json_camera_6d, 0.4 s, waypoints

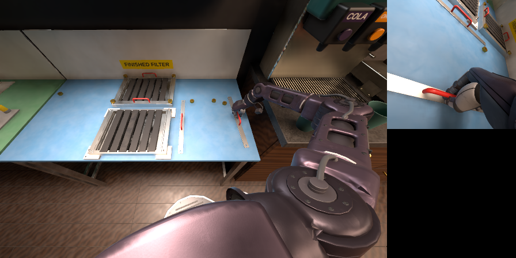R 247 -69 713, 26 54 80, -92 -12 38, 0, tips 13 37 103, 20 41 105, 4 38 103, -8 34 52, -18 33 48. Base. Head -20 56. Camera 574, 0 -56 -83
{"arm": {"position": [0.247, -0.069, 0.713], "rotation": [-0.298, 0.835, -0.463, -0.918, -0.119, 0.377], "gripper": 0.000, "thumb": [0.013, 0.037, 0.103], "index": [0.020, 0.041, 0.105], "middle": [0.004, 0.038, 0.103], "ring": [-0.008, 0.034, 0.052], "little": [-0.018, 0.033, 0.048]}, "base": [0.000, 0.000, 0.000], "head": [-0.349, 0.976]}

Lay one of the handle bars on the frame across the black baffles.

{"arm": {"position": [0.246, -0.082, 0.694], "rotation": [-0.298, 0.835, -0.463, -0.919, -0.119, 0.377], "gripper": 0.000, "thumb": [0.017, 0.062, 0.088], "index": [0.015, 0.027, 0.098], "middle": [0.003, 0.027, 0.096], "ring": [-0.008, 0.034, 0.049], "little": [-0.017, 0.033, 0.045]}, "base": [0.000, 0.000, 0.000], "head": [-0.347, 0.975]}
